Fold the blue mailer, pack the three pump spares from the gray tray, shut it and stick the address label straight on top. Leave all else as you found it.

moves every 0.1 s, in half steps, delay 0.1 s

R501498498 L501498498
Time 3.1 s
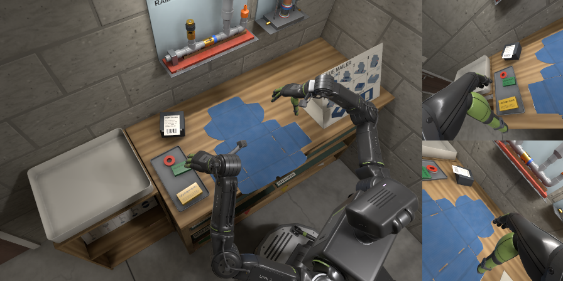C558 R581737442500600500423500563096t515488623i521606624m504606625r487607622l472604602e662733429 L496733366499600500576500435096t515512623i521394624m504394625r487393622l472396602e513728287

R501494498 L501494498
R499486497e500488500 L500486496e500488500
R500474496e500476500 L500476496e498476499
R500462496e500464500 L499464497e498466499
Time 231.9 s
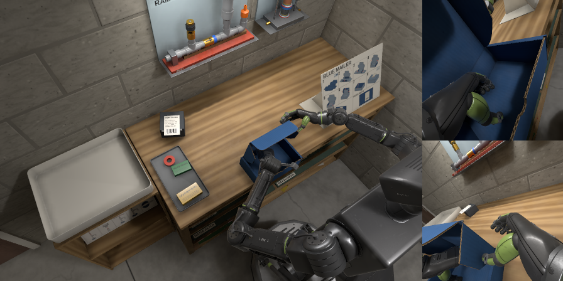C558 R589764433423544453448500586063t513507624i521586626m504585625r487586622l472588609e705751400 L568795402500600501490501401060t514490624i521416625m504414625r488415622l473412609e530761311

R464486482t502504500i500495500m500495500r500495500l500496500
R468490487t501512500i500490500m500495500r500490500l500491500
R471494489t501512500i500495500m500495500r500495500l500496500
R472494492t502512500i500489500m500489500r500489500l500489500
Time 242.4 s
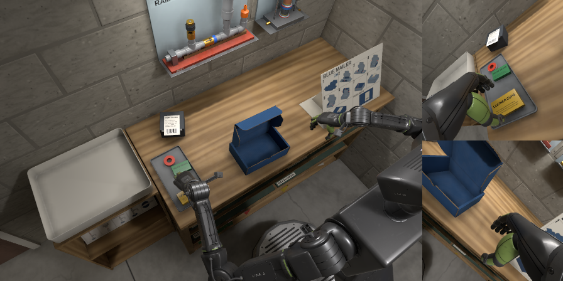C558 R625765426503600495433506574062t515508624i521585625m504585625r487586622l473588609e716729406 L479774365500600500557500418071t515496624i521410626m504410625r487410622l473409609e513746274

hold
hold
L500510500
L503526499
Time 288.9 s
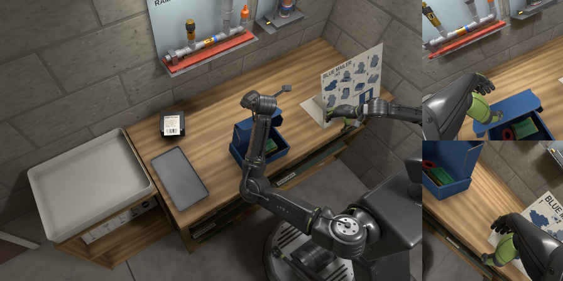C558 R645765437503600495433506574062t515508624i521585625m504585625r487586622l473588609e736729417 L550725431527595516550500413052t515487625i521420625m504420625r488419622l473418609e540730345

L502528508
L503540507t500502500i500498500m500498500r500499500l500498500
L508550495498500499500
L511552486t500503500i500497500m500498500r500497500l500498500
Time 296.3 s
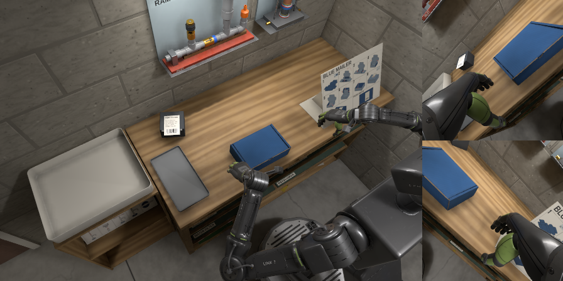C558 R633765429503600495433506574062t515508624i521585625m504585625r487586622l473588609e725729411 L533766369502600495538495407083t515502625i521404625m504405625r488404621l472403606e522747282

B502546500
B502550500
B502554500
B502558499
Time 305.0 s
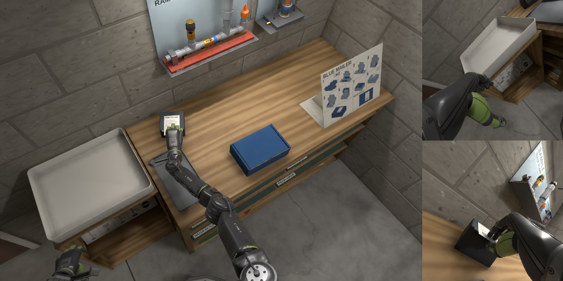C558 R454780435494568573493427567008t515537624i521559625m504560625r487555622l472556609e510744330 L390766288502600495537495407083t515502625i521404625m504405625r488404621l472403606e376748200

R504500498499500502500m500498500
Rr500497499
R503502499
Rr501498499
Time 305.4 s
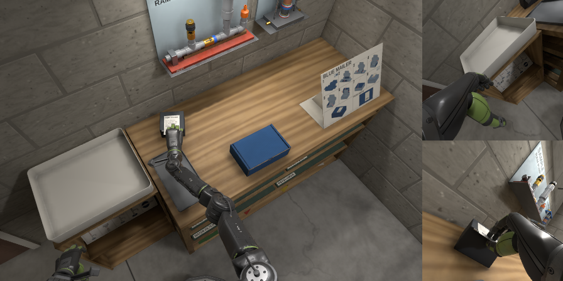C558 R454780435493568573494426567005t515539624i522558626m504559625r487555622l472555609e510744330 L390766288502600495537495407083t515502625i521404625m504405625r488404621l472403606e376748200

Rr501498499
Rt500505498i499494498
Rt501506497i499493497m500498499
Rt501507497
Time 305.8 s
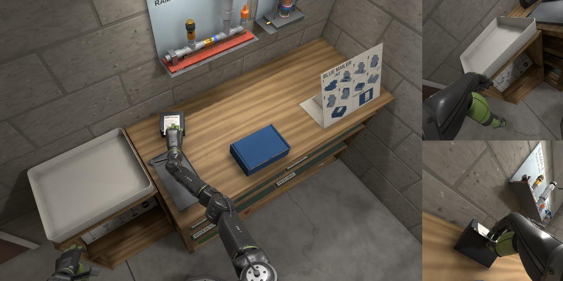C558 R454780435493568573494426567005t515539624i521558626m504559625r488555622l472554609e510744330 L390766288502600495537495407083t515502625i521404625m504405625r488404621l472403606e376748200

Rt501508498i499491497m500496499l500499500
R502502497t501508498
R503498495t501509498i499490497r500497499
R503488495t501508497m501496498
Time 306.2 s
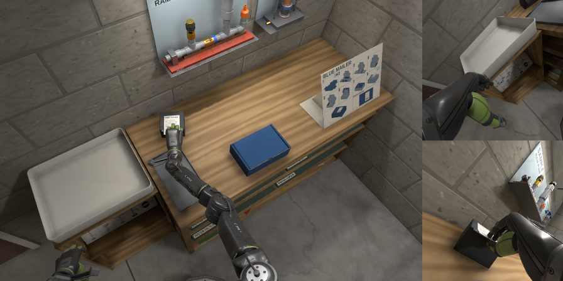C558 R454780435493568573494426567002t515541623i521557626m503558626r488555622l472554609e510744330 L390766288502600495537495407083t515502625i521404625m504405625r488404621l472403606e376748200

R504474490i500489496m501495498
R504458486t500507497r501496498l500499500
R504446482r500499500
R503436480t500507498i499494498m500499500
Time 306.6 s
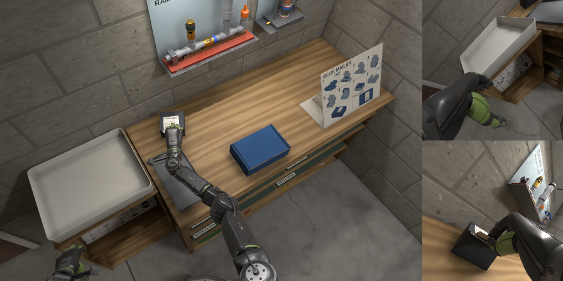C558 R454775434493568573494427568000t515543622i521553625m504555624r488552621l472553609e515746331 L390766288502600495537495407083t515502625i521404625m504405625r488404621l472403606e376747200

R503432476r500501501e533496511
R503428472e535492512
R504424467i500493498m500497499
R505436468
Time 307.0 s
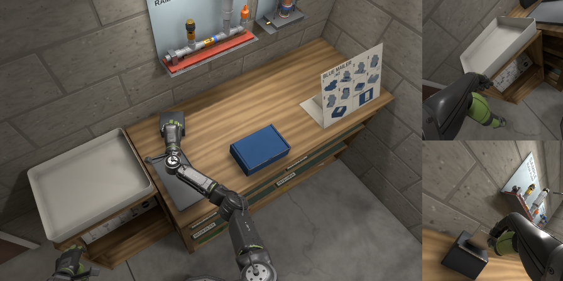C558 R454761429493568573494427568000t515543623i520554625m504556625r488552621l472553609e523745333 L390766288502600495537495407083t515502625i521404625m504405625r488404621l472403606e376747200

R503454476
R503476488
Rt500509497i500492497l500499500
R503496499
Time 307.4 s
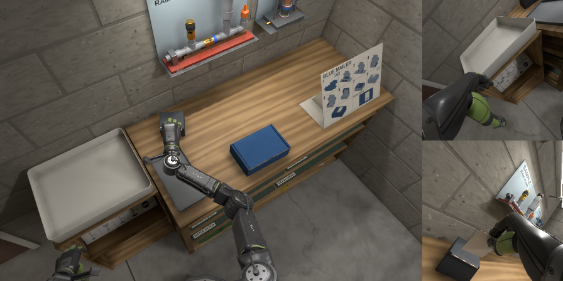C558 R455751424493568573493427568000t515543623i521553625m504555625r488552621l472553609e527745334 L390766288502600495537495407083t515502625i521404625m504405625r488404621l472403606e376747200

hold
hold
hold
hold
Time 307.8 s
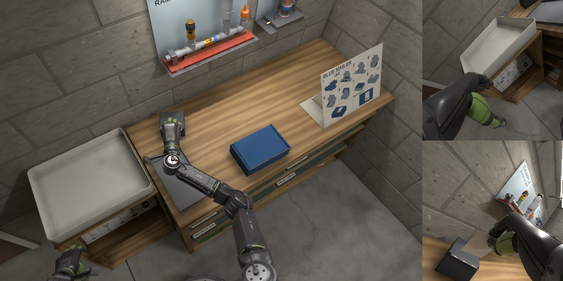C558 R455751424493568573493427568000t515543623i522553625m504556625r488552621l472552609e527745334 L390766288502600495537495407083t515502625i521404625m504405625r488404621l472403606e376747200

B499495500
B496486501
B493476501
B491467501
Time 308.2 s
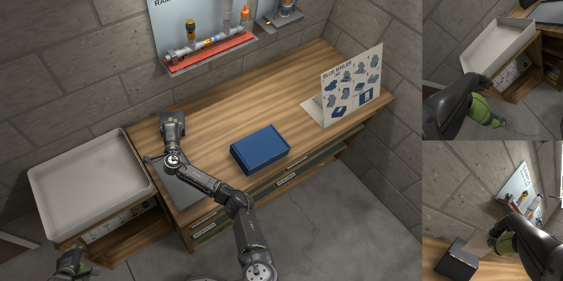C558 R456751424493568573493427568000t515543623i522553625m504556625r488552621l472552609e530745335 L391767288503600495537495407083t515502625i521404625m504405625r488404621l472403606e379747201

B489459501
B487452502
B486446502
B485441503
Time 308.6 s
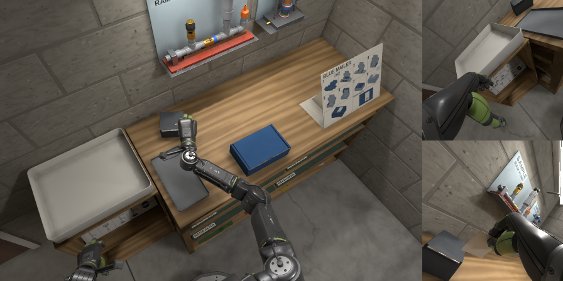C558 R474751429493568573493427568000t515543623i522553625m504556625r488552621l472552609e547745340 L409766293502600495537495407083t515502625i521404625m504405625r488404621l472403606e396748206

B483437503
B482435503
B482434502
B483436502
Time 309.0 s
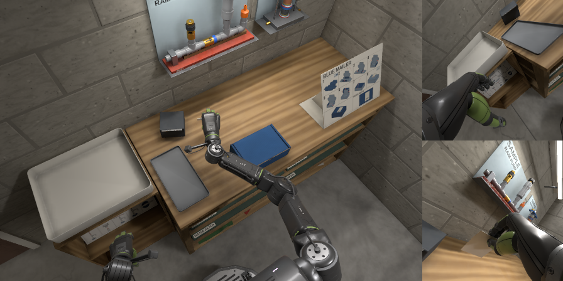C558 R502751438492568573493427568000t515543623i522553625m504556625r488552621l472552609e579745350 L439766301502600495538495408083t515502625i521404625m504405625r488404621l472403606e430747215

B483438502
B484441502
B486446502
B488453502
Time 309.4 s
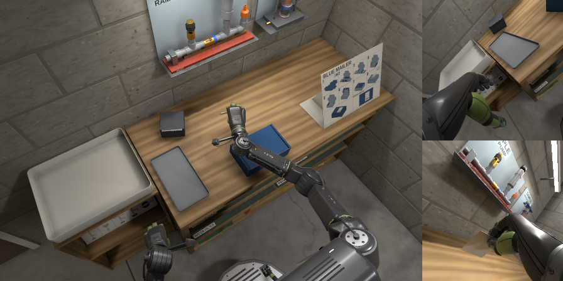C558 R525751445492568573492427568000t515543623i522553625m504556625r488552621l472552609e598745357 L462766308502600495538495408083t515502625i521404625m504405625r488404621l472403606e450747220

B490461502
B492469502
Rt501508497i498491496m500496499 B494477501
B496488500
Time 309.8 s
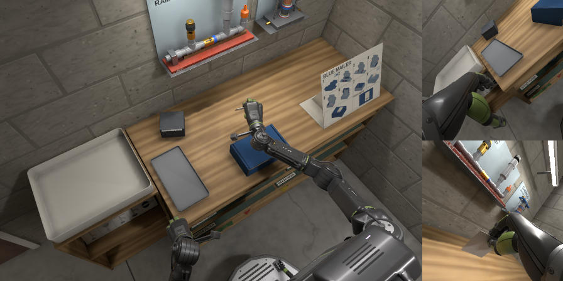C558 R541751451491568573492427568000t515543623i522553625m504556625r488552621l472552609e615745363 L480766313502600495539495408083t515502625i521404625m504405625r488404621l472403606e468747225

hold
hold
hold
hold
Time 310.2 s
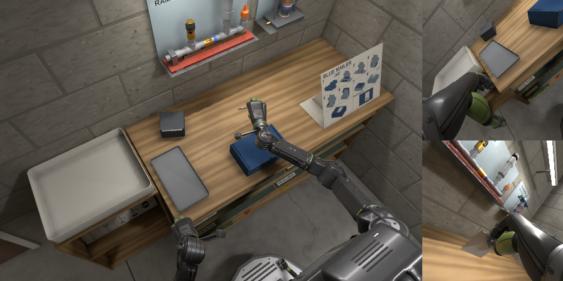C558 R544751452491568573492427568000t515542623i520552625m504555625r488552621l472552609e618745364 L482766314502600495539495408083t515502625i521404625m504405625r488404621l472403606e471747226

hold
hold
hold
hold
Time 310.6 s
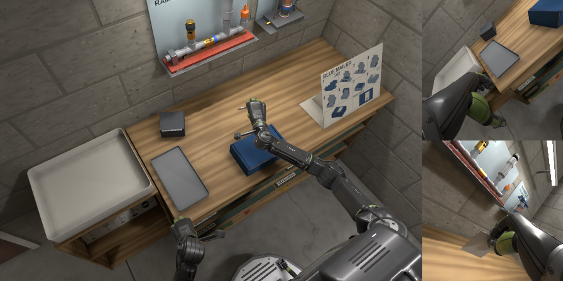C558 R544751452491568573492427568000t515542623i520552625m504555625r488552621l472552609e618745364 L482766314502600495539495408083t515502625i521404625m504405625r488404621l472403606e471747226

hold
R506496487498496499500
R515494474496490500500
R528494454494484498500
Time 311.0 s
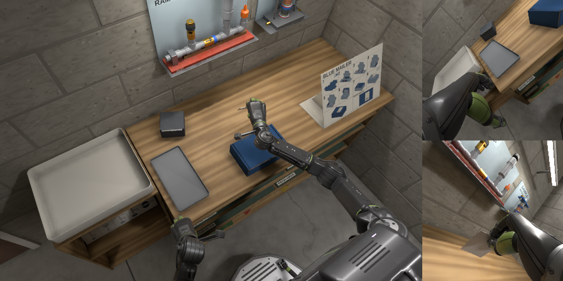C558 R544751451491568572491427568000t515542623i520552625m504555625r488552621l472552609e620745364 L482766314502600495539495408083t515502625i521404625m504405625r488404621l472403606e471747226

R535492435492476497500
R542490420488472497500e600496496
R543490416488468497500e603484495
R541492419488470497500e595478493
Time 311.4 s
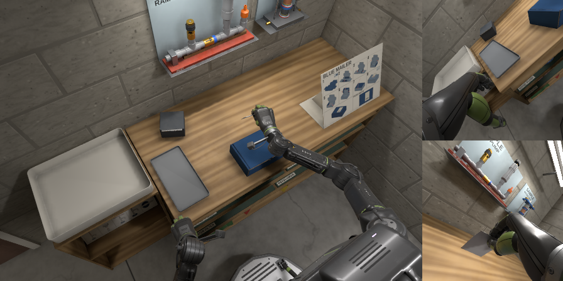C558 R551749437481573566478432570000t515542623i520552625m504555625r488552621l472552609e637746363 L482766314502600495539495408083t515502625i521404625m504405625r488404621l472403606e471747226

R536492426488472497500
R527492444491480496500
R516496465495486497500
R508498484
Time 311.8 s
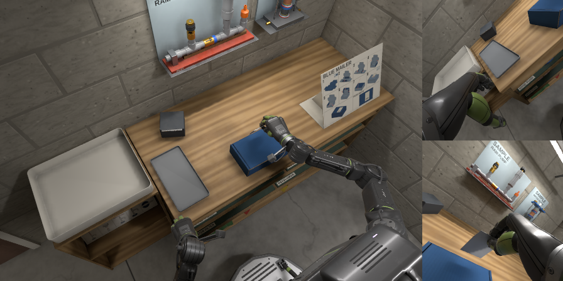C558 R558748421471578555463437569000t515542623i520552625m504555625r488552621l472552609e655742361 L482766314502600495539495408083t515502625i521404625m504405625r488404621l472403606e471747226

R503498495
hold
hold
hold
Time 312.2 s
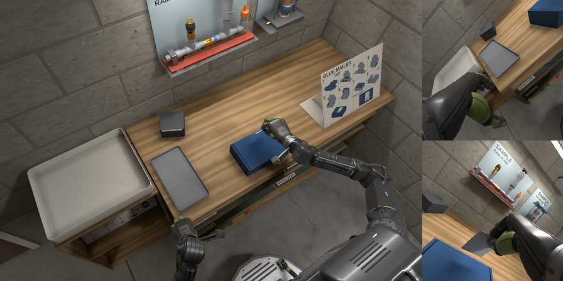C558 R558748419470579554460438568000t515542623i520552625m504555625r488552621l472552609e657741360 L482766314502600495539495408083t515502625i521404625m504405625r488404621l472403606e471747226

hold
hold
hold
R499502497
R500508496501502503500
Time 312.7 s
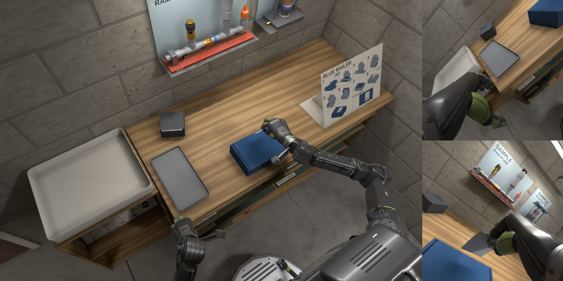C558 R558748419470579554460438568000t515542623i520552625m504555625r488552621l472552609e657741360 L482766314502600495539495408083t515502625i521404625m504405625r488404621l472403606e471747226

R502518494504506505500
R502524494507506504500
R501532491508506503500
R502534489507508504500
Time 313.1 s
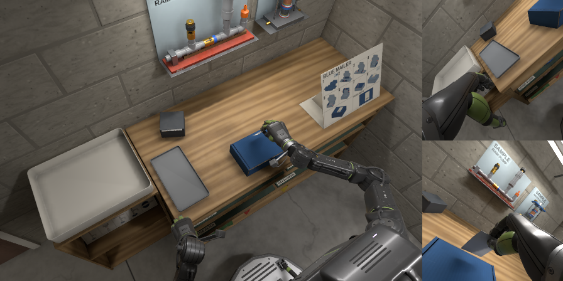C558 R558753419469576557465435567000t515542623i520552625m504555625r488552621l472552609e656746357 L482766314502600495539495408083t515502625i521404625m504405625r488404621l472403606e471747226

R507534485507508504500
R510530480505504503500
R513530473e515510484
R517530470t501509497i500492497l500499500
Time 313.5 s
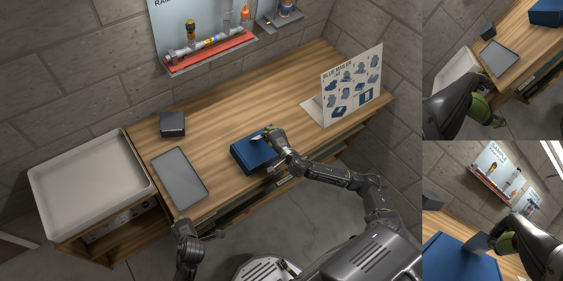C558 R560760415470573561469432566000t515542623i520552625m504555625r488552621l472552609e658751353 L482766314502600495539495408083t515502625i521404625m504405625r488404621l472403606e471747226

R517534473
R514538478
R511540483
R508538488
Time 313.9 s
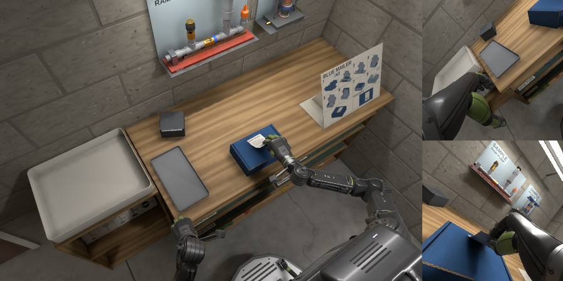C558 R563767411470573561469432566000t515542623i521552625m504554625r488552621l472551609e661753350 L482766314502600495539495408083t515502625i521404625m504405625r488404621l472403606e471747226

R503528492
R502516497
R502508497
R501500498
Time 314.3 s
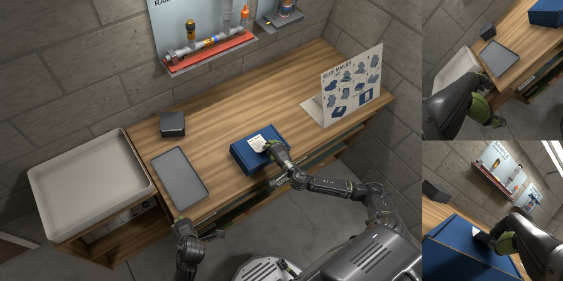C558 R564774409470573561469432566000t515542623i521552625m504554625r488552621l472551609e661755347 L482766314502600495539495408083t515502625i521404625m504405625r488404621l472403606e471748226

hold
hold
R500496500495500497500t500507498i500494498m500498499
R500496504485500493500t500502499i500498499m500499499
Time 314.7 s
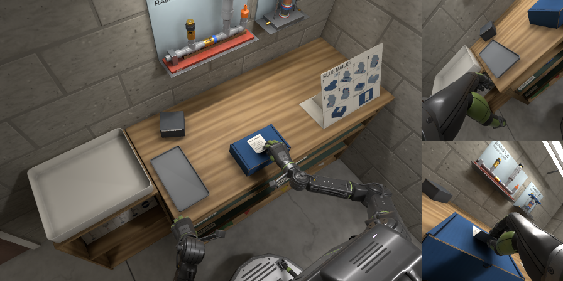C558 R564774409470573561469432566000t515542623i521552625m504554625r488552621l472551609e661755346 L482766314502600495539495408083t515502625i521404625m504405625r488404621l472403606e471748226

R499496509476498489500t500499500i500501500m500501500r500501500l500501500e495468533
R498496511468496487500
R498496511465496484500t500497500i500503500m500503500r500503500l500503500
R497496508465496484500t500499500i500501500m500501500r500501500l500501500
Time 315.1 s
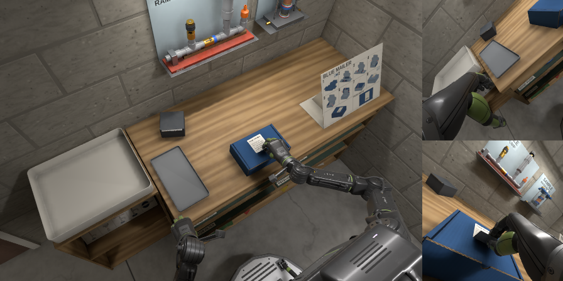C558 R563774410475584548464446576000t515541624i521553625m504555625r488553621l473551609e660750352 L482766314502600495539495408083t515502625i521404625m504405625r488404621l472403606e471747226

R497498508465496484500t500493500i500507500m500507500r500508500l500510500
R496500509465496484500t500491500i500507500r500508500l500508500
R496502509465496487500t500487501i500509500m500507500r500509500l500511500
R495504508465496487500t500487501m500504500r500506501l500507500
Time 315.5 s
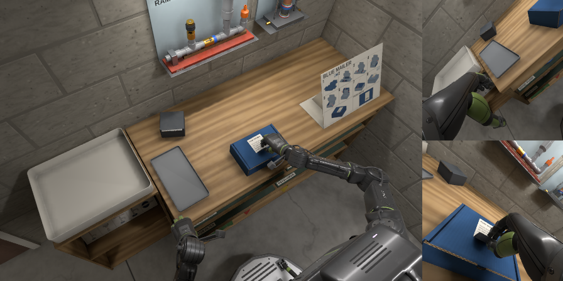C558 R562774412485596523456472585009t515536623i521559625m504561625r488559621l473559609e655743360 L482766314502600495539495408083t515502625i521404625m504405625r488404621l472403606e471747226

R496506507465496484500t500485501i500507501m500506500r500508500l500508500
R495508504465496484500t500487500i500506500m500506500r500507500l500508500
R497508498470496488500t501484499i500511500m500511500r500510500l500511500
R498506492475496491500t501490499i500506500m500506500r500506500l500507500
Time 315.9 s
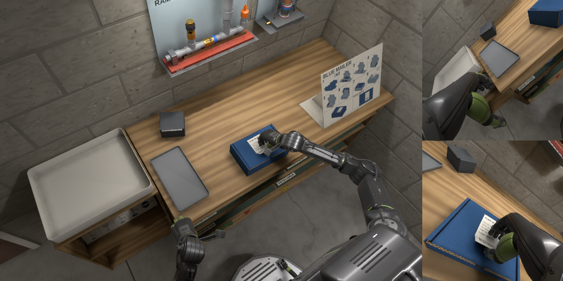C558 R562776413496600497452501587033t515520624i521567626m504568625r488568621l473569609e647739365 L482766314502600495539495408083t515502625i521404625m504405625r488404621l472403606e471747226

R501502491484498495500t501491499i500506500m500507500r500506500l500507500
R500502496i500507501m500507501
R491496513498500499500t500503501i501507500m500507501
R483490530i500502500m500502501
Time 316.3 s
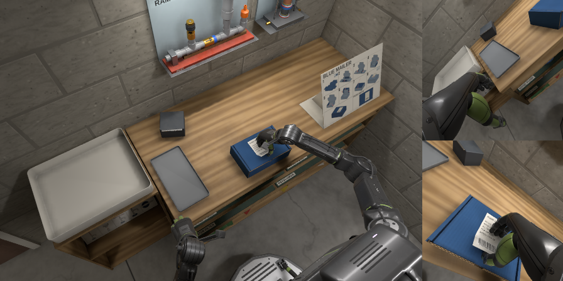C558 R561777411500599485450514586050t516509623i521573625m504573624r488576621l473578609e643738366 L482766314502600495539495408083t515502625i521404625m504405625r488404621l472403606e471747226

R479494536t500512500i500496499m500498500
R480502535t500515499i500491499m500495499
R490508520
R500508504i500498500
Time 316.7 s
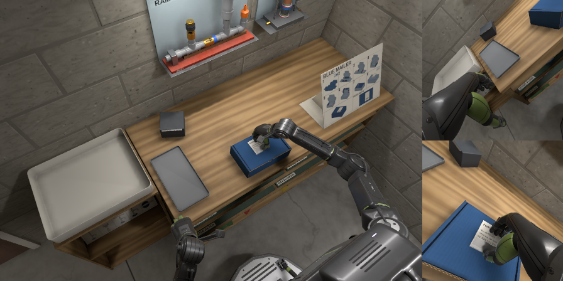C558 R557776418501599484450514585038t516519624i521572625m504573624r488577621l473579609e635737368 L482766314502600495539495408083t515502625i521404625m504405625r488404621l472403606e471747226

R507500493t500501500i500502500m500503501e509496501
R513490480t500498501i500504501
R527490458t500496501m500503501
R537494438t500492501i500505501m500503501
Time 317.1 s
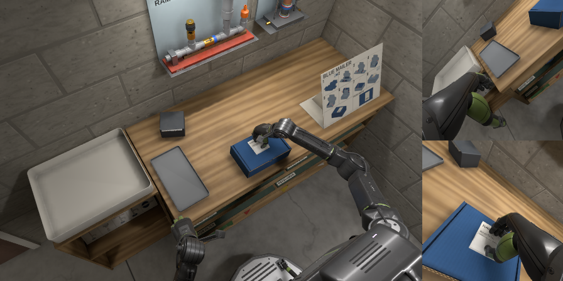C558 R558776417501599484450514586032t515525623i521571625m504573624r488577621l473579609e637736368 L482766314502600495539495408083t515502625i521404625m504405625r488404621l472403606e471747226

R542500432
R535504439
R522510462
R510514485
